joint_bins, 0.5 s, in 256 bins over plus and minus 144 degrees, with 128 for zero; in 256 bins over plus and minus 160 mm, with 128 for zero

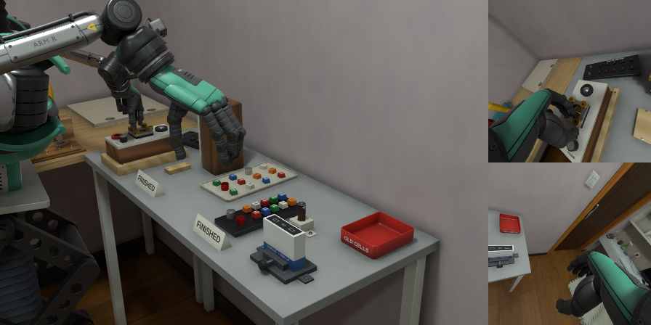R joints 83 138 -54 139 90 -74 48, 261 -479 343, 1 -1 -100, 77 -63 2, 60, tips 15 9 124, 21 84 125, 4 84 125, -12 85 122, -27 87 109. L joints 92 80 -102 134 45 -95 116, 395 339 132, 1 -1 -100, -51 -86 1, 24, tips 15 -27 124, 24 -66 125, 6 -66 125, -10 -41 66, -22 -38 59. Torso joints 266. Base. Camera -43 -1186 645, 43 82 -39, 88 -47 -3

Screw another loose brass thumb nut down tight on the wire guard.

128 128 128 128 128 128 128 161 128 128 128 128 128 128 128 128 128 128 128 128 128 128 128 125 116 134 113 147 112 162 64 128 128 128 128 128 128 128 128 128 128 128 128 128 128 128 128 128 128 128
